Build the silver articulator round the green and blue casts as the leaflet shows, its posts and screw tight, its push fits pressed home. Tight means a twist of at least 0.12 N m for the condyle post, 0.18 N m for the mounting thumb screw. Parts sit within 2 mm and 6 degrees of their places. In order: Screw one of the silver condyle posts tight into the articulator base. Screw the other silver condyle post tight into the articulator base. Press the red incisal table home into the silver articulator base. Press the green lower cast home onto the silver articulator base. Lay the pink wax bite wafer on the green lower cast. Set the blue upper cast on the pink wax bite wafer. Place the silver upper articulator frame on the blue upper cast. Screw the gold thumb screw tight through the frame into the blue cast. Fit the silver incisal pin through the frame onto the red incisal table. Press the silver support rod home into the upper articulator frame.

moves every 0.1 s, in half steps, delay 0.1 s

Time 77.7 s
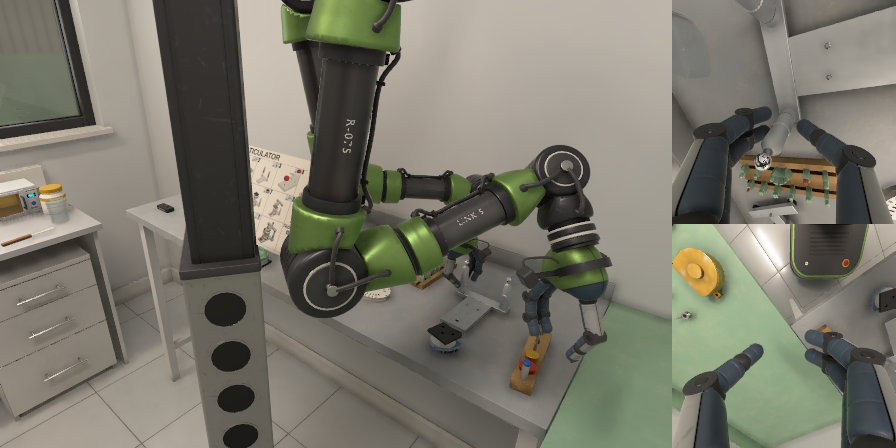C524 R584607378500600500468500595045t500469645i512530647m488530647e498576375 L585650490521597515421526444027t500522645i512479647m488478647e502576487

L504500498500364500500
L504500498498364500500
L504498500498364498500
L504498500500364498500
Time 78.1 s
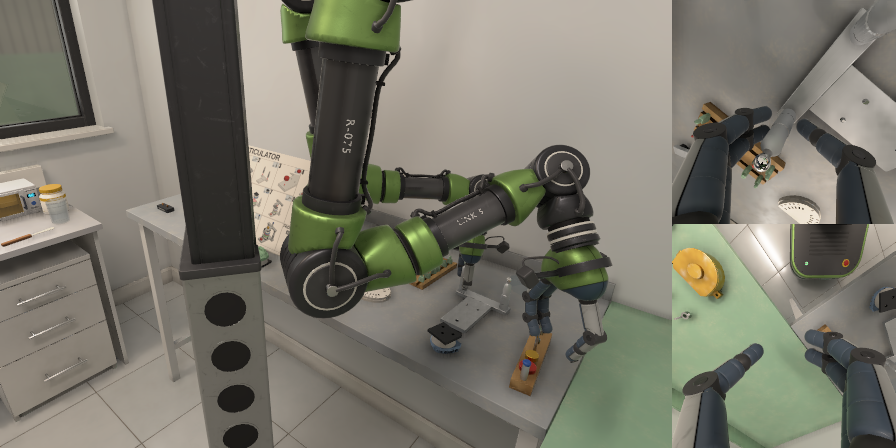C524 R584607378500600500468500595045t500469645i512530647m488530647e498576374 L586650490503597526488526404027t500522645i512479647m488478647e502577487

L504498502500364498500
L504500502500368498500
L502500502500386498500
L502498502500412498500
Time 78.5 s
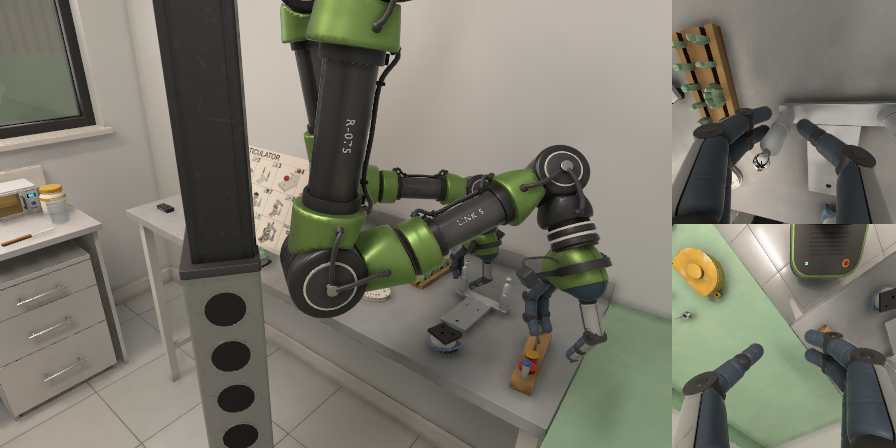C524 R584607378500600500468500595045t500469645i512530647m488530647e498576375 L586650490483596520562526426027t500522645i512479647m488478647e500577487

L500498500500448498500
hold
hold
hold
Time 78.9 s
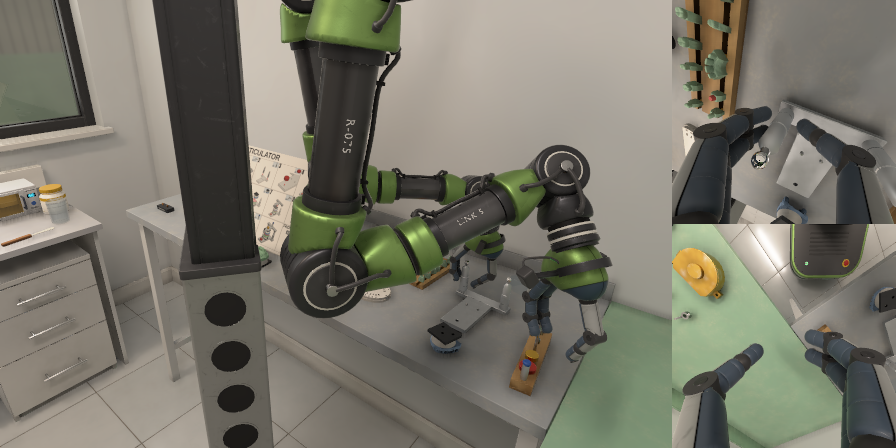C524 R584607378500600500468500595045t500469645i512530647m488530647e498576375 L587650490478597514582526448027t500522645i512479647m488478647e499577486

L498498500500500500500
Lt500496500i500504500m500505500
L498498500500502500500i500505500
L498498500500504500500t500496500i500505500m500506500
L498498500500506500500t500496500i500505500m500506500
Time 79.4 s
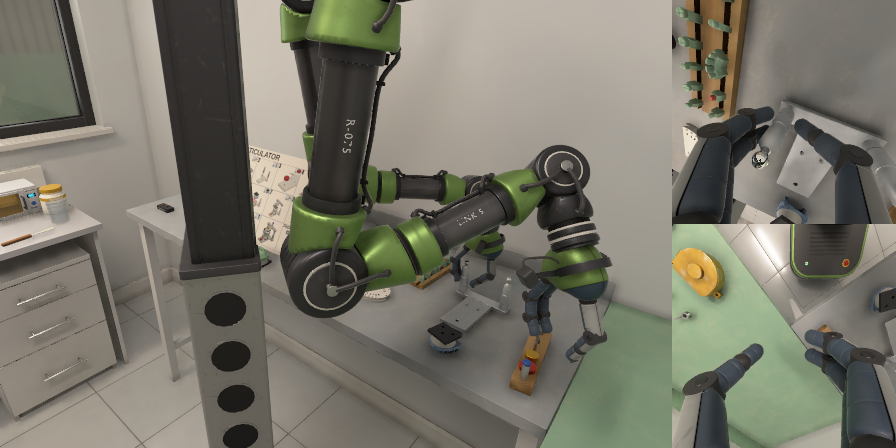C524 R584607378500600500468500595045t500469645i512530647m488530647e498576375 L587650490478597514582526448020t500519645i512482647m488482647e499577486

L498500500500506500500t500496500i500505500m500506500
Lt500496500i500505500m500501499
L498500500500508500500t500496500i500505500m500500499
L498498498500526500500t500499499i500502499m500504498
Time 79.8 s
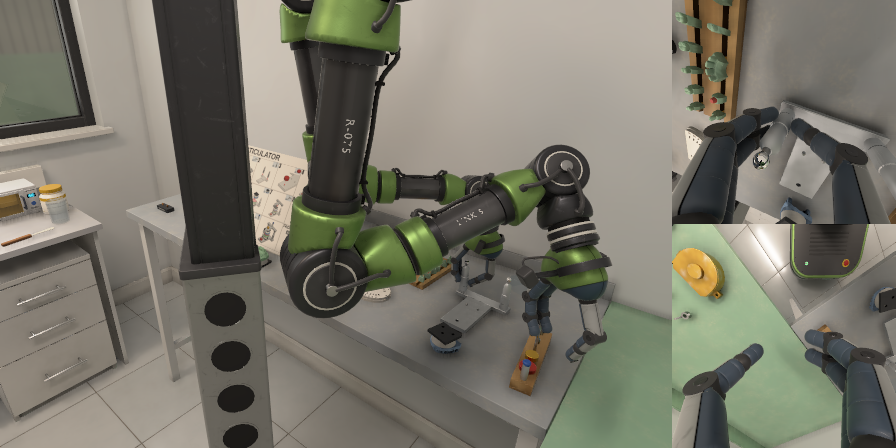C524 R584607378500600500468500595045t500469645i512530647m488530647e498576375 L587650490479597515580526446013t500516645i512486647m488484647e499577486

L496498497500550500500t500496498i500504498m500508498
L494498497500584500500t500494498i500505498m500509498
L491498495500612500500t500494498i500505498m500507498
L492500497500628500500t500493498i500505498
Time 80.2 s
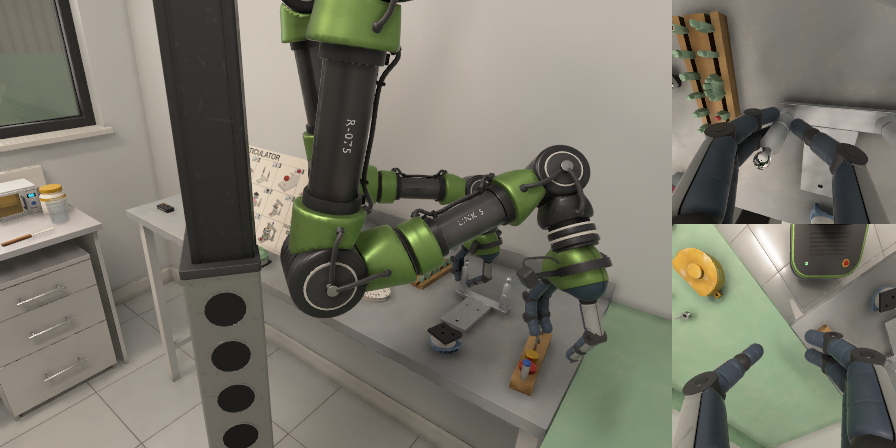C524 R584607378500600500468500595045t500469645i512530647m488530647e498576375 L586650490485597521556526421011t500515645i512487647m488487647e499577486

L492500497498634500500t500492497i500505498m500506498
L492500499498634500500i500506498m500507498
L490500501498636500500t500491496i500506497
L490500503500636502500
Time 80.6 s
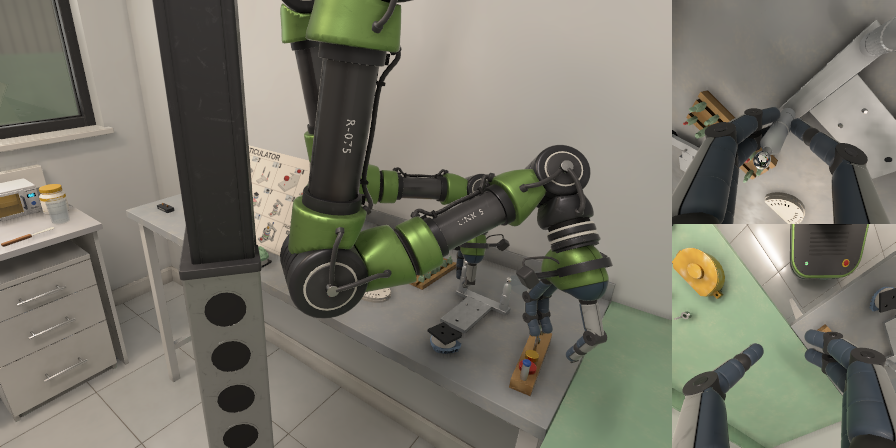C524 R584607378500600500468500595045t500469645i512530647m488530647e498576374 L585650490506597525482526405011t500515645i512487647m488487647e500577487

L493500505500636502500
L493498505500634502500
L495498507500634500500
L495498509500634500500
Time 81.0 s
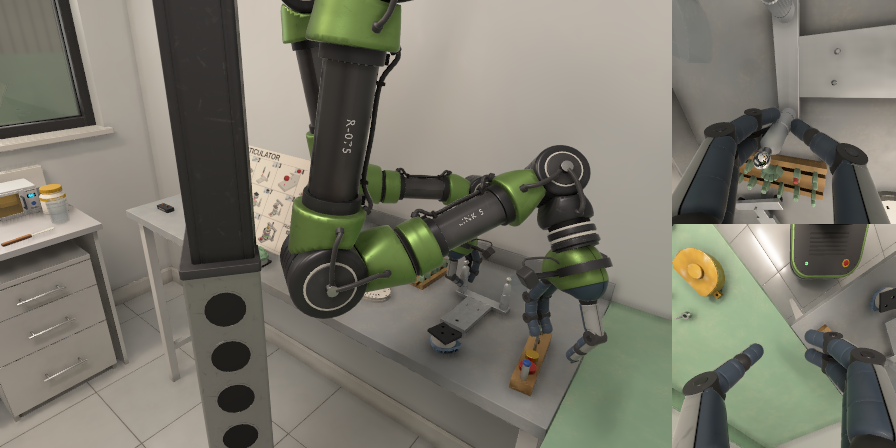C524 R584607378500600500468500595045t500469645i512530647m488530647e498576374 L585650490522597513418526449010t500515644i512487646m488487647e502577487

L497498508500634500500
L499498508502636502500
L501498506502636502500
L501498506502636500500
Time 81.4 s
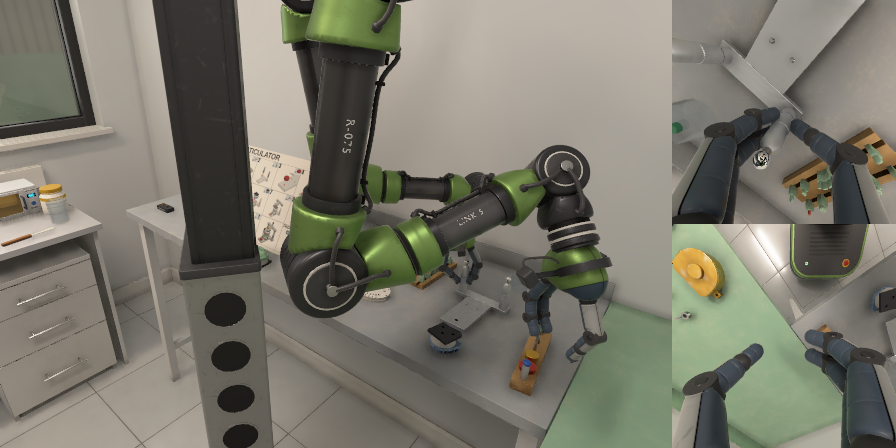C524 R584607378500600500468500595045t500469645i512530647m488530647e498576374 L585650491525597493407526526010t500515644i512487646m488487647e502576487

L503498506500636500500
L502498504500636500500
L504498503502634500500
L504498502502634500500
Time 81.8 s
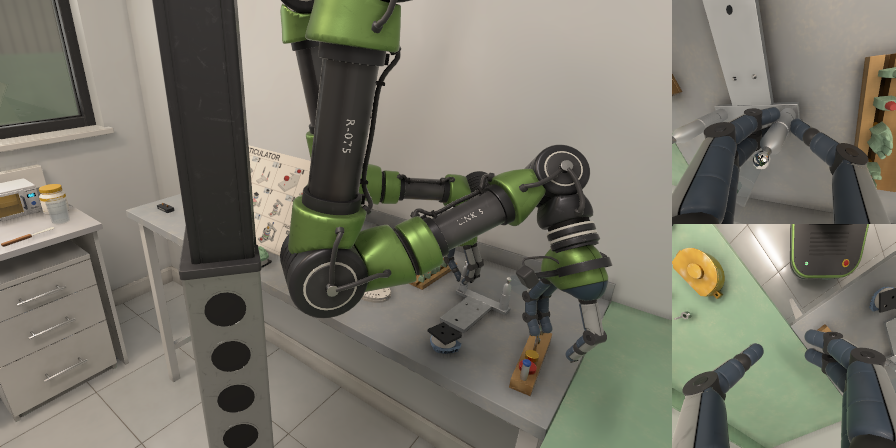C524 R584607378500600500468500595045t500469645i512530647m488530647e498576375 L585650492512596476456526586010t500515644i512487646m488487647e502577486

L504498500502636500500
L504498498500636500500
L504500498500636498500
L503500496500634498500
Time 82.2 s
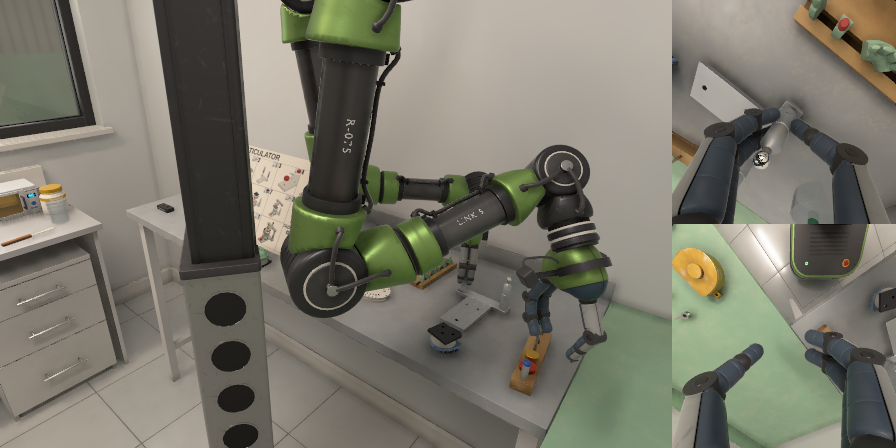C524 R584607378500600500468500595045t500469645i512530647m488530647e498576375 L586650492490596476533526590010t500515644i512487646m488487647e501577486

L503498494500630498500
L501498494500612498500
L502498496500586498500
L500498498500552498500
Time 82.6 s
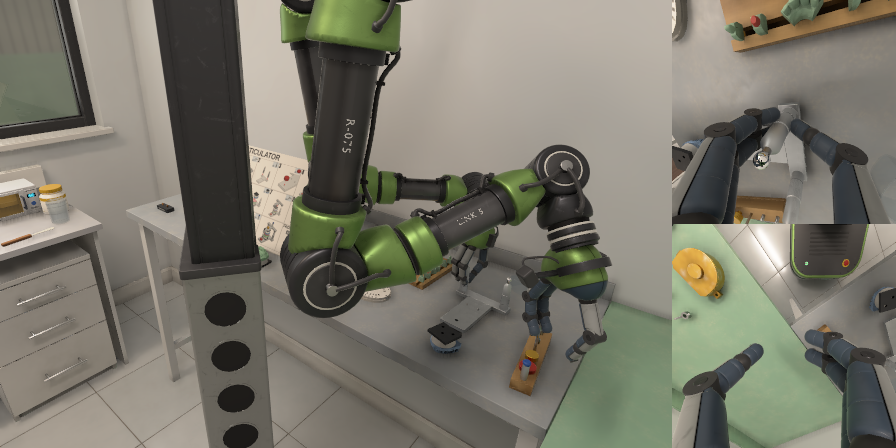C524 R584607378500600500468500595045t500469645i512530647m488530647e498576374 L587650491476596488586526543010t500515644i512487646m488487647e499577486

hold
hold
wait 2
L498498500500498500500t500496499i500503499m500504499
L498498500500492500500t500501500i500501500m500501500
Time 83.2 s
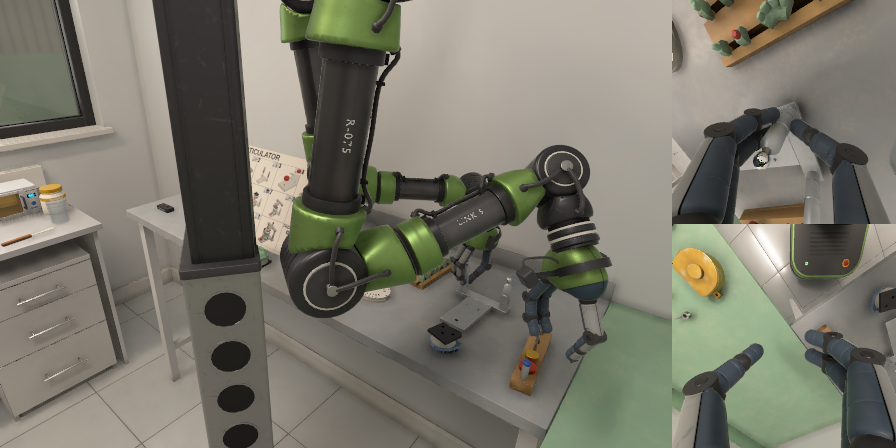C524 R584607378500600500468500595045t500469645i512530647m488530647e498576374 L587650491476597492592526529010t500515644i512487646m488487647e499577486

L498498500500476500500t500502500i500498500m500499500
L496498502500454500500t500503500i500497500m500497500
L497500504500420500500t500503500i500496500m500496500
L495500505500390500500t500506500i500493500m500492499
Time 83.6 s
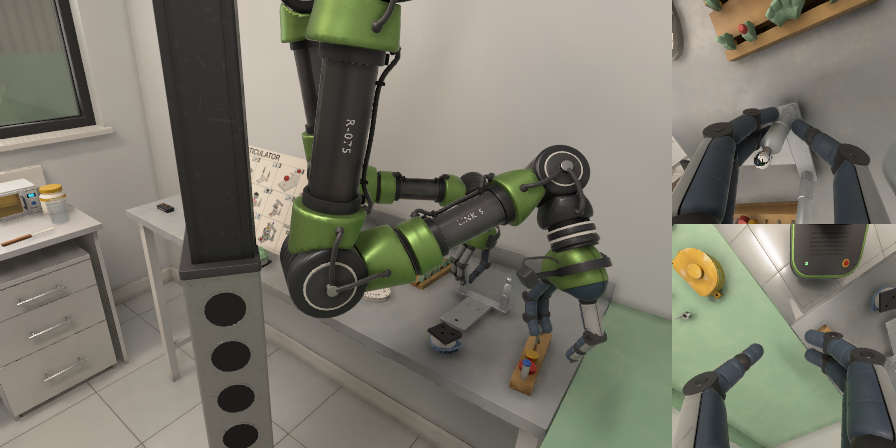C524 R584607378500600500468500595045t500469645i512530647m488530647e498576374 L587650491477597489588526541015t500517645i512486646m488485647e499577486

L493500505500372500500m500494499
L493498505502364500500t500503500
L492498503502362500500t500501501
L492498501502362502500
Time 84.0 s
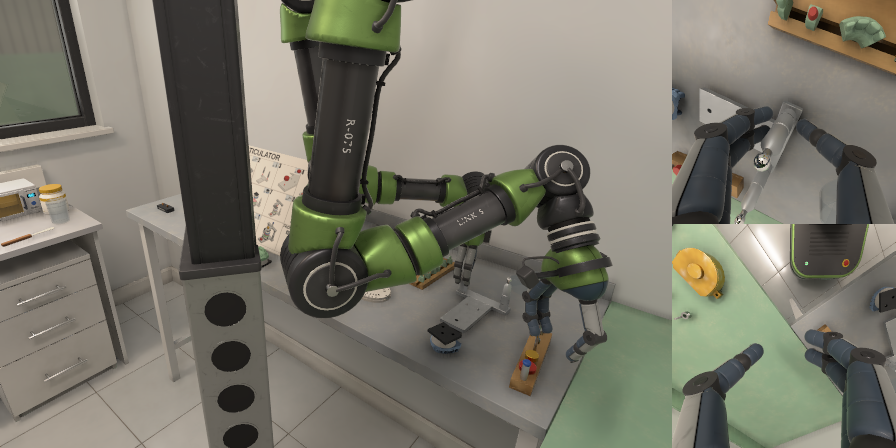C524 R584607378500600500468500595045t500469645i512530647m488530647e498576374 L586650492490596476539526588026t500522645i512479646m488479646e499577486

L492500499500364502500
L492500499500364502500
L492500497500364500500
L492498497500364500500
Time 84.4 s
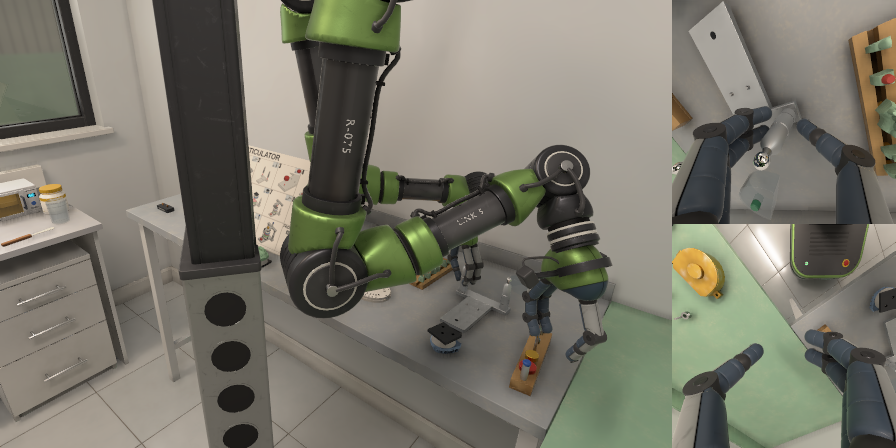C524 R584607378500600500468500595045t500469645i512530647m488530647e498576375 L585650492511596476461526588027t500523646i512479646m488478646e501577486

L493498495500364502500
L495498495500364502500
L497500494500364502500
L497500494500364500500
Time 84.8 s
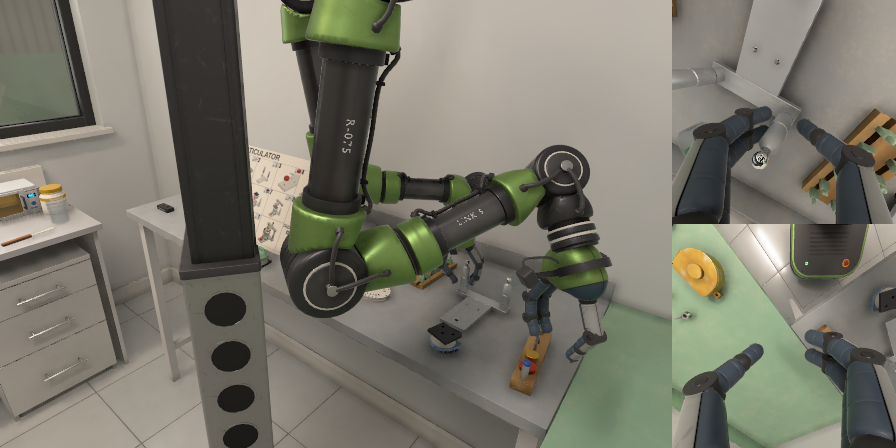C524 R584607378500600500468500595045t500469645i512530647m488530647e498576374 L585650491525597492408526530027t500523646i512479646m488478646e502576486

L499498494498364500500
L499498494498364500500
L501498494498364500500
L502498496500362500500
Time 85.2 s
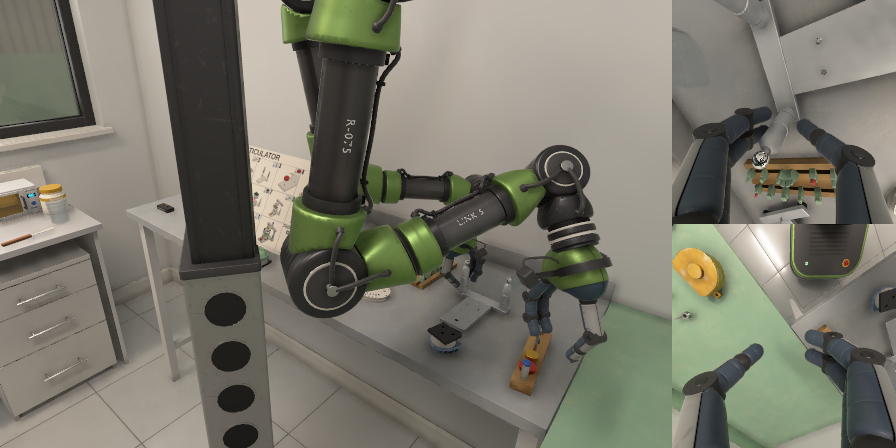C524 R584607378500600500468500595045t500469645i512530647m488530647e498576375 L585650490523596513416526453027t500523646i512479646m488478646e502576487

L503498496500362500500
L504498498498364500500
L504500498498364498500
L504500500500364498500
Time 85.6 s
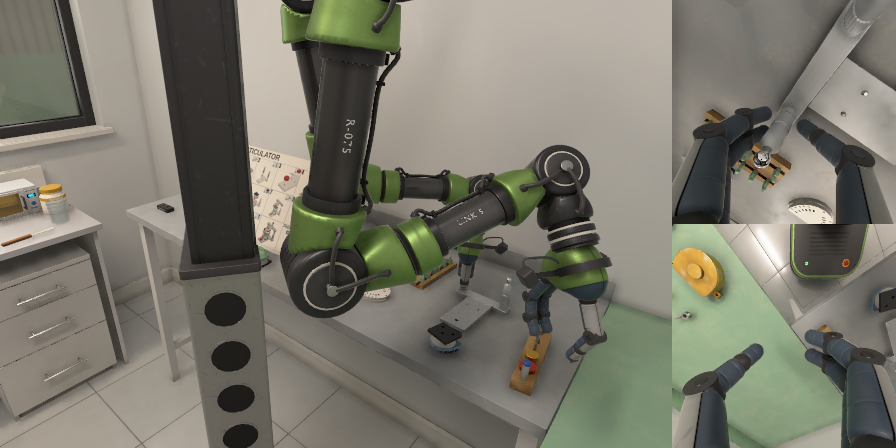C524 R584607378500600500468500595045t500469645i512530647m488530647e498576375 L586650490505596526479526406027t500523646i512479646m488478646e501577487

L504500502500364498500
L504498502500368498500
L502498502500386498500
L502498502500412498500
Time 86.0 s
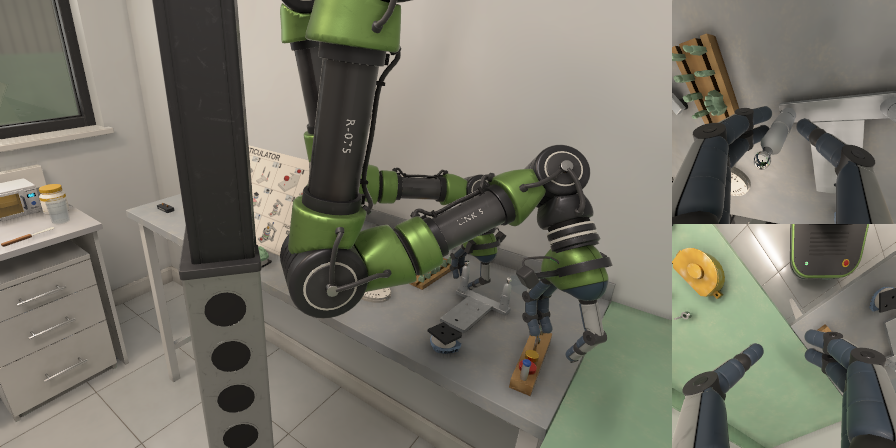C524 R584607378500600500468500595045t500469645i512530647m488530647e498576375 L586650490485596522555526421027t500523646i512479646m488478646e500577487

L500498500500448498500
L500498500
L498500500500494500500
L498500500
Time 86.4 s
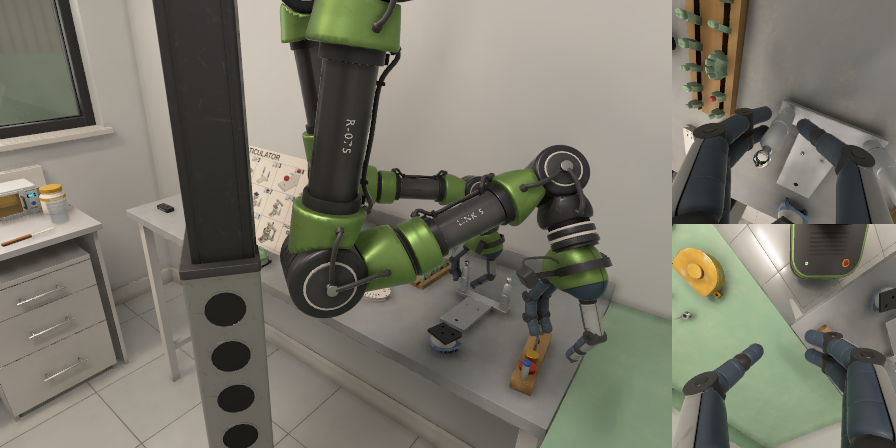C524 R584607378500600500468500595045t500469645i512530647m488530647e498576375 L587650490478597514582526448027t500523646i512479646m488478646e499577486

hold
Lt500495500i500504500m500504500
L498498500500502500500
L498498500500504500500t500495500i500504500m500504500
L498498500500506500500t500494500i500505500m500504500
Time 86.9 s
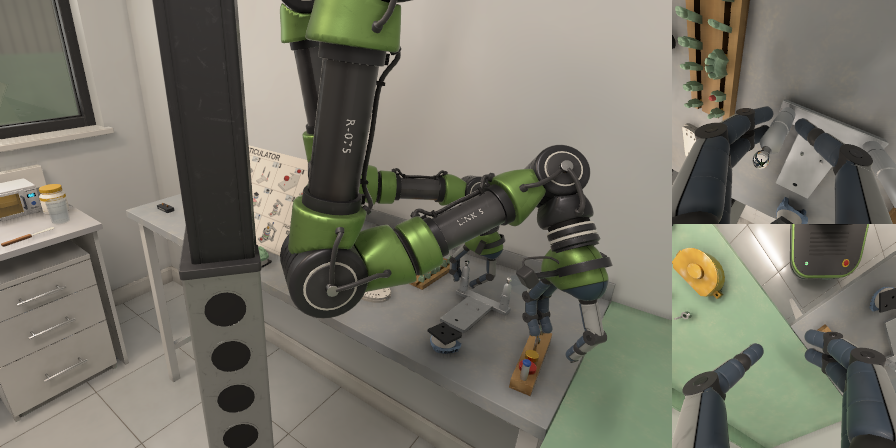C524 R584607378500600500468500595045t500469645i512530647m488530647e498576375 L587650490478597514582526448022t500519646i512481646m488480646e499577486

L498498500500506500500t500495500m500504500
L498498500500506500500t500497500i500504500m500504500
L498500498500508500500t500500499i500505500m500504500
L496500498500526500500t500497499i500501500m500501500
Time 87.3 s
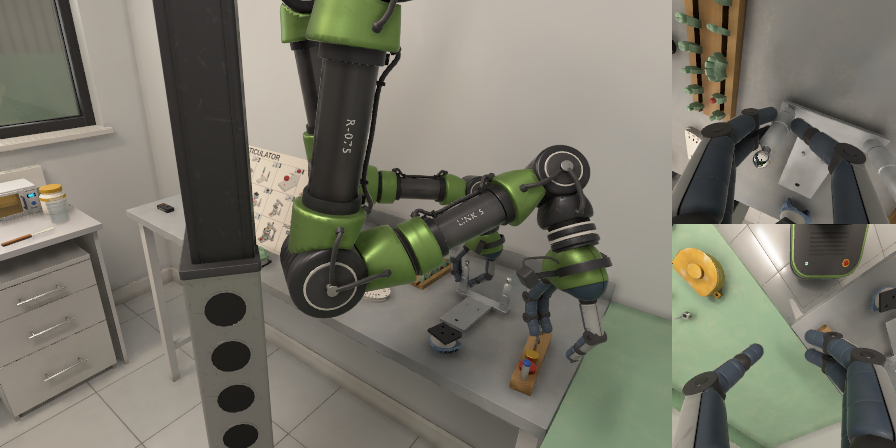C524 R584607378500600500468500595045t500469645i512530647m488530647e498576374 L587650490478597515580526446014t500516646i512485647m488484646e499577486

L496500497500550500500t500493498i500503499m500502499
L494498497500584500500t500489496i500505497m500505498
L492500497500610500500t500488496i500507497m500506498
L490498497498628500500
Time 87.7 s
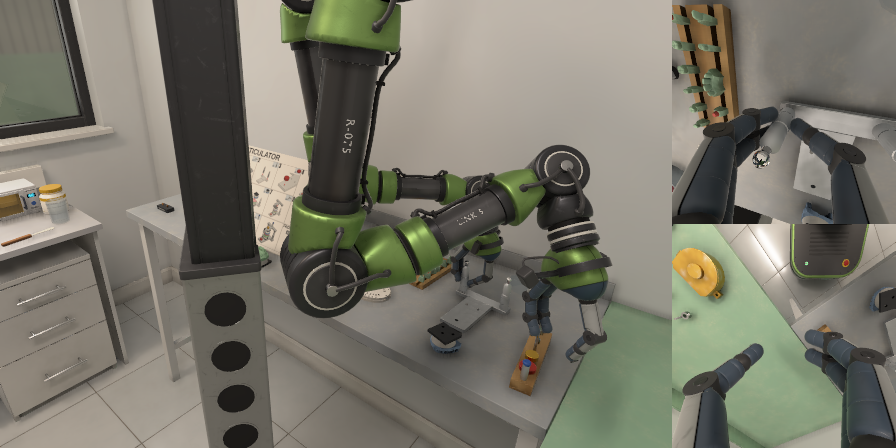C524 R584607378500600500468500595045t500469645i512530647m488530647e498576374 L586650490483596520562526426012t500515646i512486647m488485646e500577487

L490498497498634500500i500507497m500507497
L490498499498636500500
L492498501500636500500
L492498503500636500500
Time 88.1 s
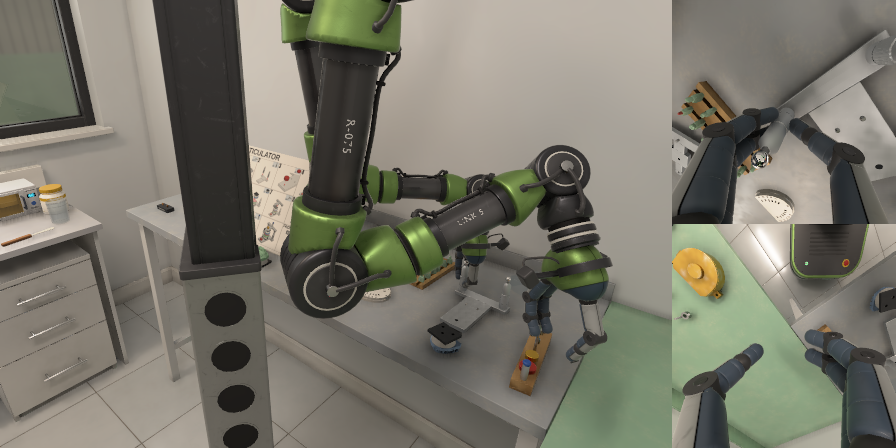C524 R584607378500600500468500595045t500469645i512530647m488530647e498576374 L585650490503597526491526404011t500514645i512486646m488485646e500577487

L492498503500634502500
L495498505500634502500
L495498507500634502500
L497498506500636500500
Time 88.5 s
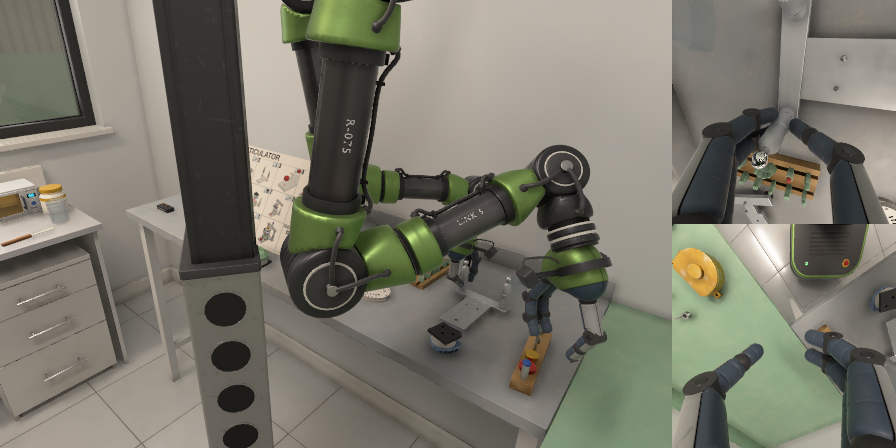C524 R584607378500600500468500595045t500469645i512530647m488530647e498576374 L585650490521597516424526441011t500513645i512486646m488485646e501577487

L499498506500636500500
L501498506502636500500
L501498506502636500500
L503498506502636500500
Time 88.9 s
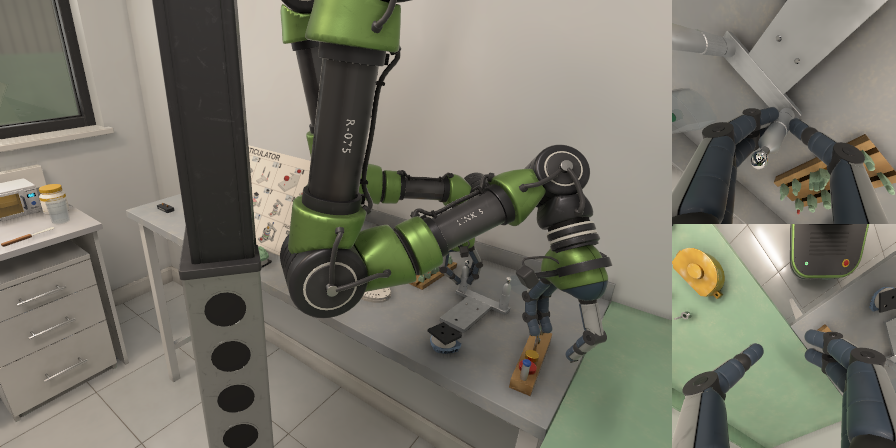C524 R584607378500600500468500595045t500469645i512530647m488530647e498576375 L584650491526596495405526516011t500513645i512486646m488485646e502576487

L503498506502636500500
L504498503502636500500
L504498502502636498500
L506498501502636498500
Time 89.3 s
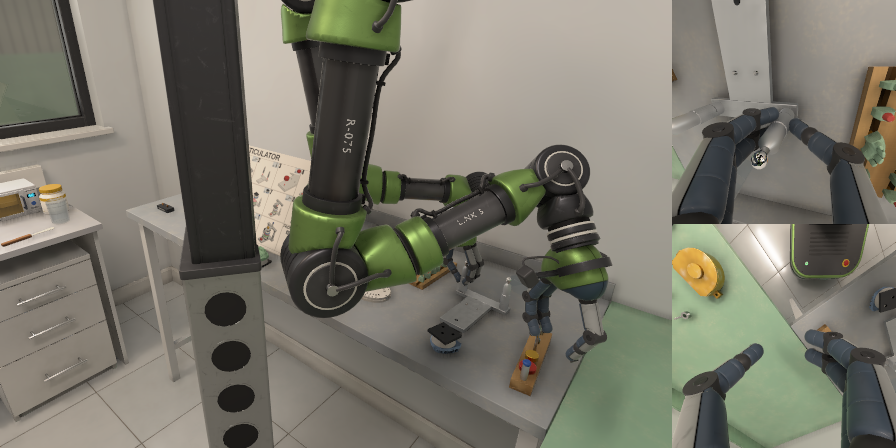C524 R584607378500600500468500595045t500469645i512530647m488530647e498576375 L585650492513597478447526581011t500513645i512486646m488485646e502576486

L508498499500636498500
L508498497500636498500
L507498495500636496500
L505498495500636496500
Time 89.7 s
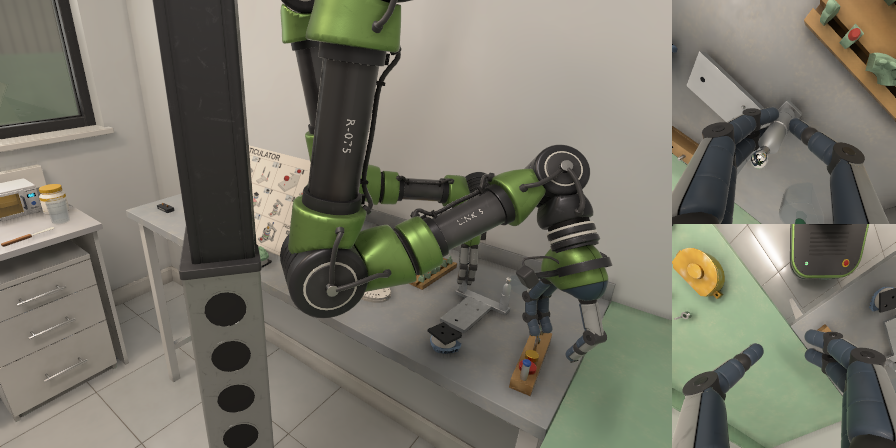C524 R584607378500600500468500595045t500469645i512530647m488530647e498576374 L586651492492596475523527594011t500513645i512486646m488485646e501577486

L505498493500632496500
L505498495500612496500
L503498496500586496500
L502498498498552498500
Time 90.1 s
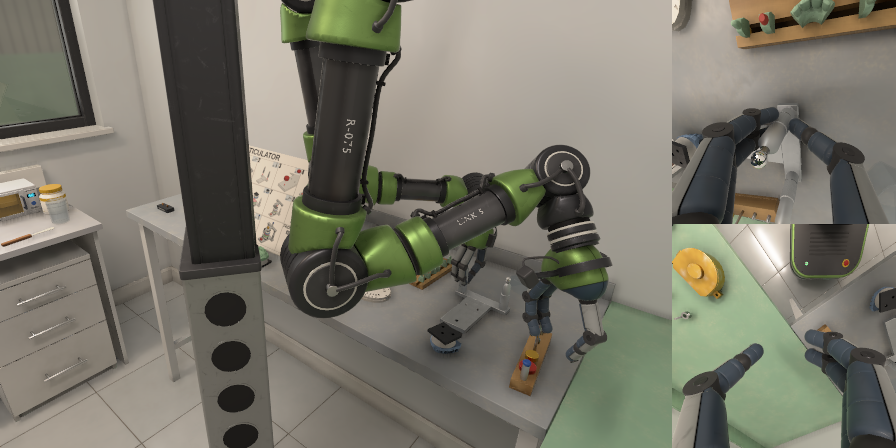C524 R584607378500600500468500595045t500469645i512530647m488530647e498576374 L586651491477596487583526549011t500513645i512486646m488485646e499577486

hold
hold
hold
L500498500500500498500
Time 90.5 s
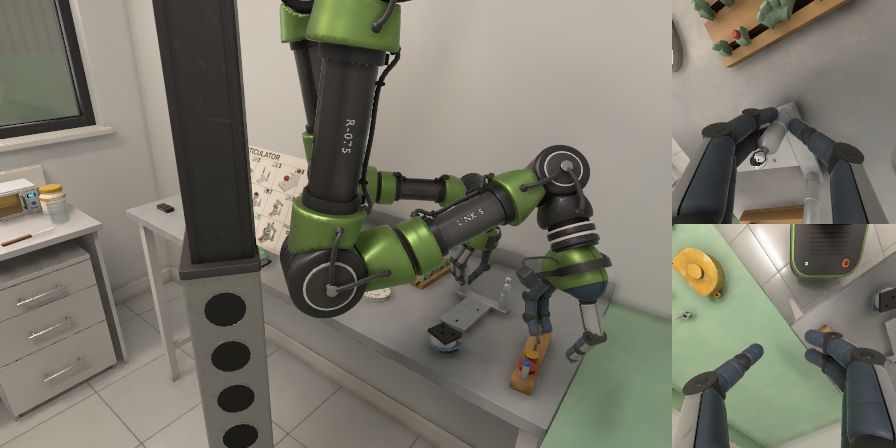C524 R584607378500600500468500595045t500469645i512530647m488530647e498576374 L587651491475597492592526529011t500513645i512486646m488485646e499577486

hold
hold
L498498500500498500500t500494497i500506498m500506498
L498498500500492500500t500498499i500502499m500502499
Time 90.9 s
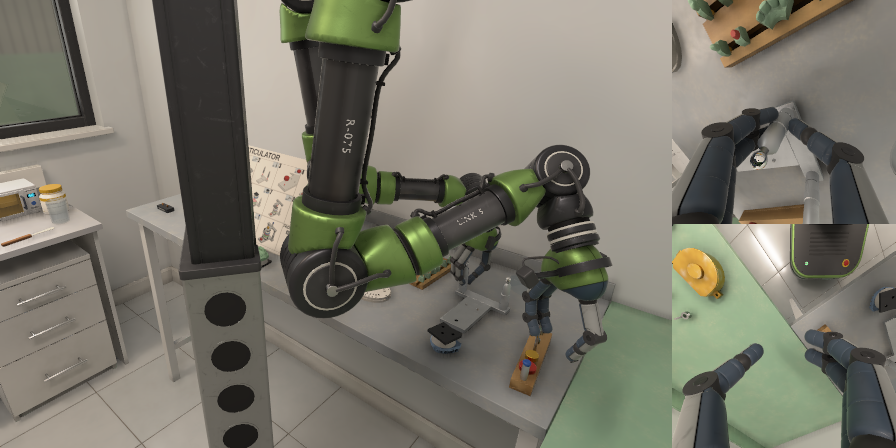C524 R584607378500600500468500595045t500469645i512530647m488530647e498576374 L587651491476597492592526529011t500513645i512486646m488485646e499577486

L498498502500476500500t500501500i500499500m500499500
L498498502500452500500t500502500i500498500m500498500
L497498504500418500500t500503500i500496500m500497500
L495498505500390500500t500504500i500495500m500496500
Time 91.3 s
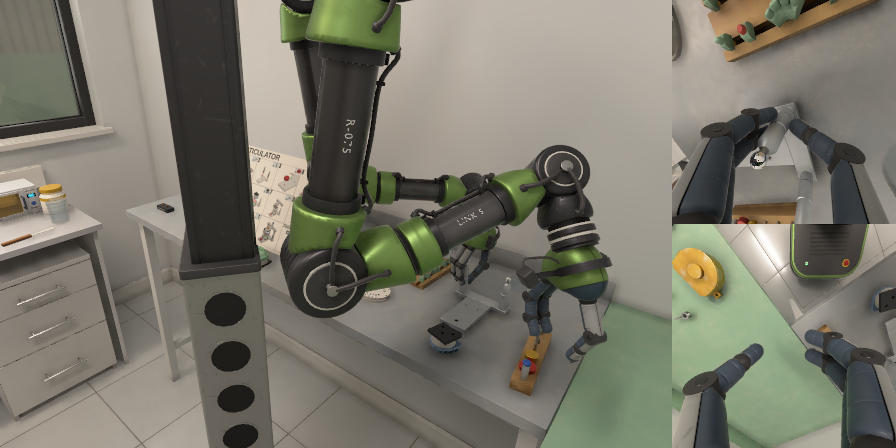C524 R584607378500600500468500595045t500469645i512530647m488530647e498576374 L587651492477597489588526541014t500514645i512484646m488483646e499577486

L493498505500372500500t500508500i500493500m500494500
L492498503500366500500t500506500i500496500m500497500
L492500503502364500500i500499500m500499500
L492500501502364502500
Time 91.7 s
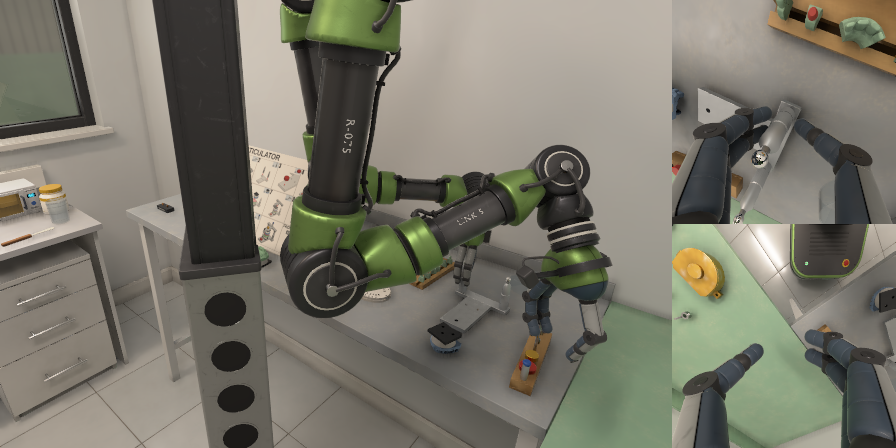C524 R584607378500600500468500595045t500469645i512530647m488530647e498576375 L586650492490596476539526588026t500521645i512478646m488478646e499577486

L492500499500364502500
L492498497500364502500
L492498497500364500500
L492498497500364502500
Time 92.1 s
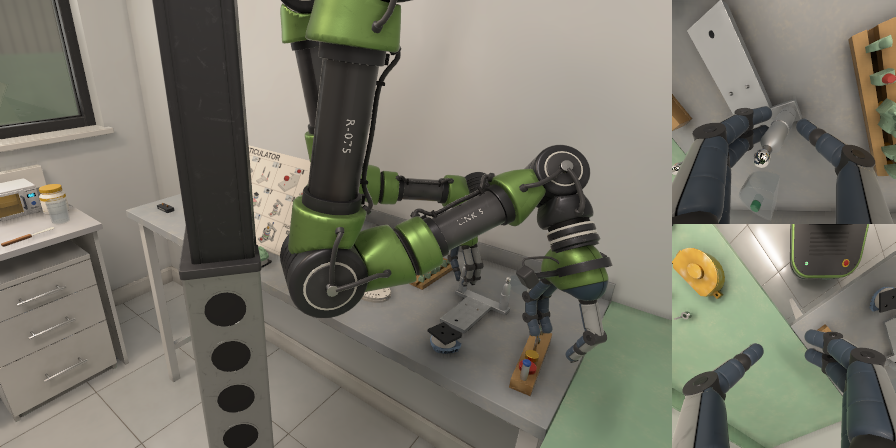C524 R584607378500600500468500595045t500469645i512530647m488530647e498576375 L585650492511596476461526588027t500522645i512479646m488478646e501577486

L493500495500364502500
L495500495500364502500
L497498494500364500500
L497498494500364500500
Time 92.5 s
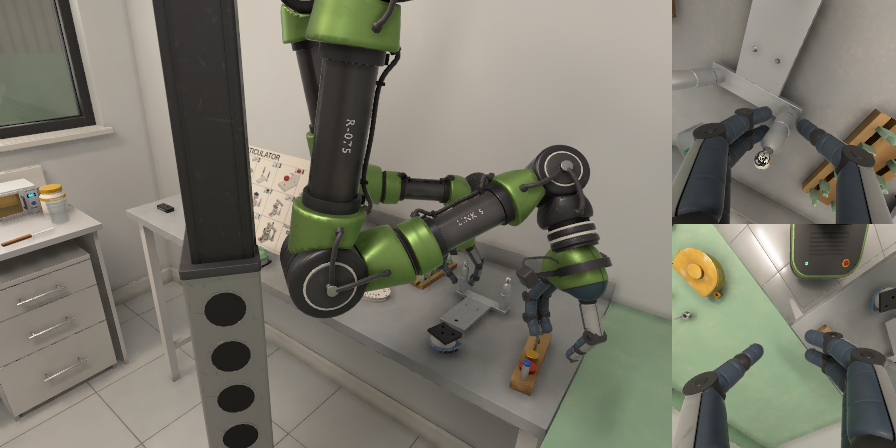C524 R584607378500600500468500595045t500469645i512530647m488530647e498576374 L585651491525597492408526531027t500522645i512479646m488478646e502576486

L499498494500362500500
L499500494498362500500
L502498496498362500500
L502498496498364500500
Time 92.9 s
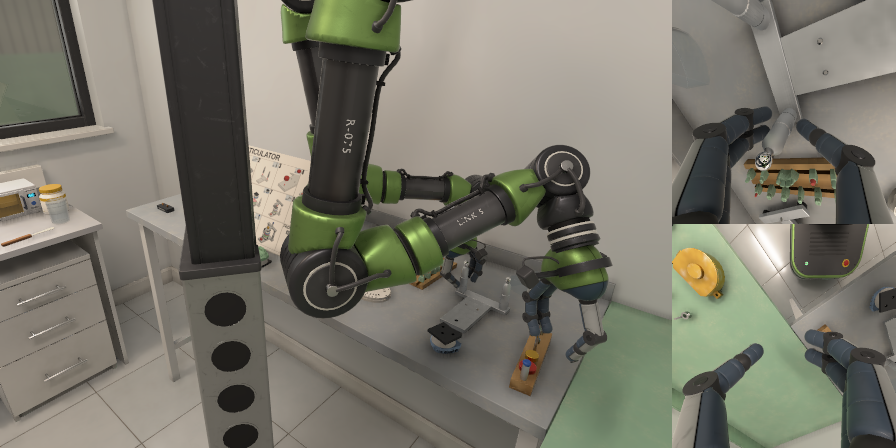C524 R584607378500600500468500595045t500469645i512530647m488530647e498576374 L585650490523596513416526453027t500522645i512479646m488478646e502576487

L503498496498364500500
L504500498500364500500
L504500500500364500500
L504498500500364498500
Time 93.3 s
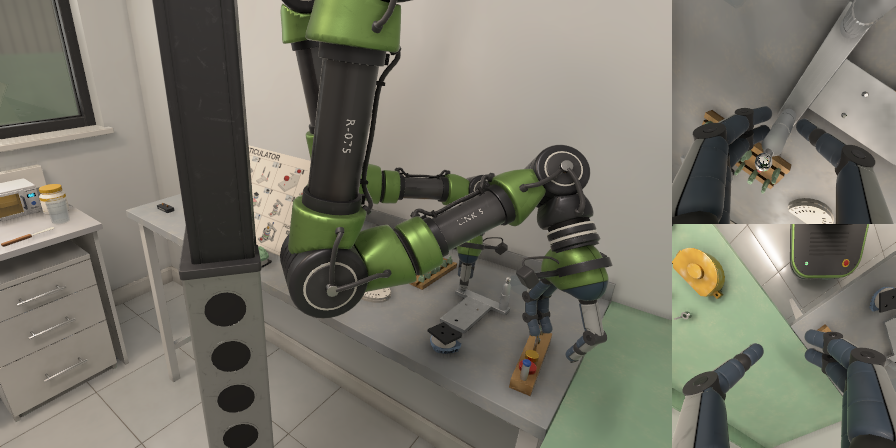C524 R584607378500600500468500595045t500469645i512530647m488530647e498576375 L586650490505597526478526406027t500522645i512479646m488478646e501577487

L504498502500364498500
L504498502500368498500
L502500502500386498500
L502500502500412498500
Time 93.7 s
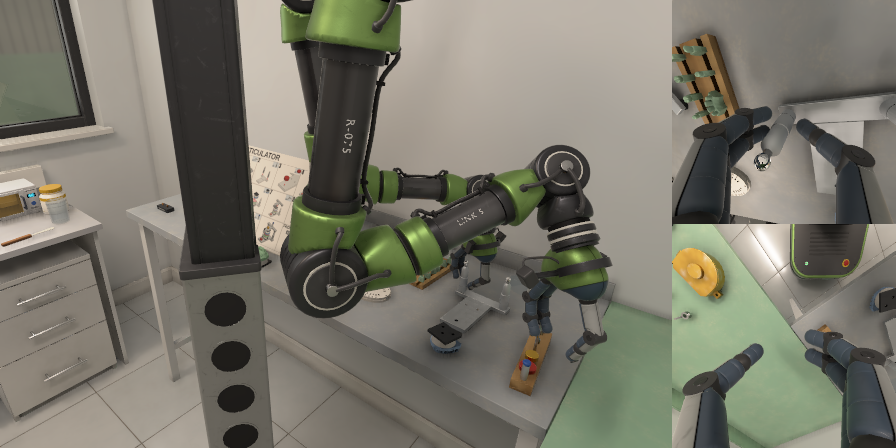C524 R584607378500600500468500595045t500469645i512530647m488530647e498576375 L586650490485596522555527421027t500522645i512479646m488478646e500577487

L500500500500448498500
hold
hold
hold
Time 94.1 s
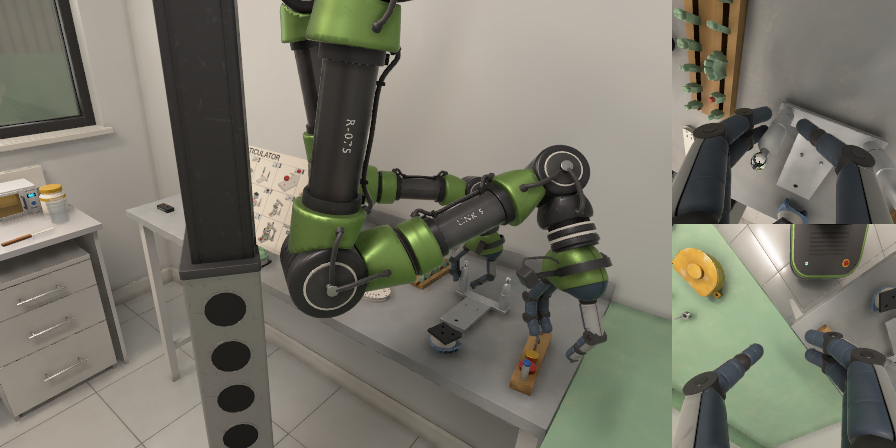C524 R584607378500600500468500595045t500469645i512530647m488530647e498576375 L587651490478597514582526448027t500522645i512479646m488478646e499577486

L498498500500500500500
Lt500496500i500503500m500504500
L498498500500502500500t500495500i500504500
L498498500500504500500i500504500m500505500
L498498500500506500500t500495500i500504500m500505500
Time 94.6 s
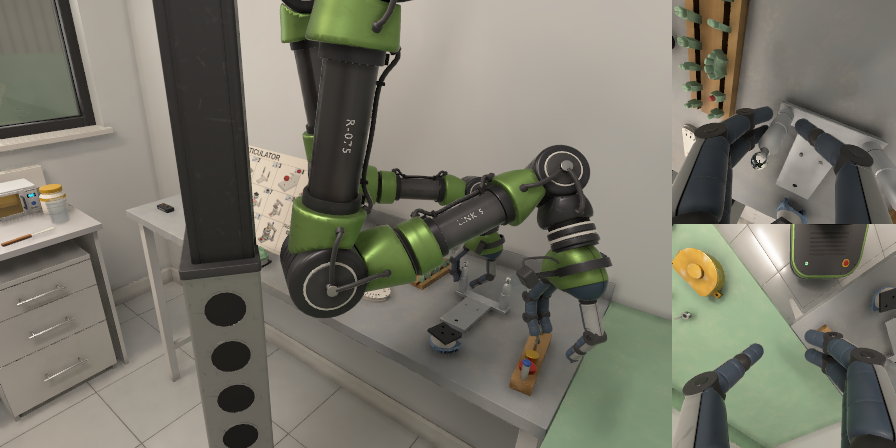C524 R584607378500600500468500595045t500469645i512530647m488530647e498576375 L587650490478597514582526448022t500520645i512481646m488480646e499577486

L498498498500506500500t500495500i500504500m500505500
L498498498500506500500t500495500i500504500m500499500
L498498498500508500500t500498500i500504500m500499500
L498498498500526500500t500501500i500501501
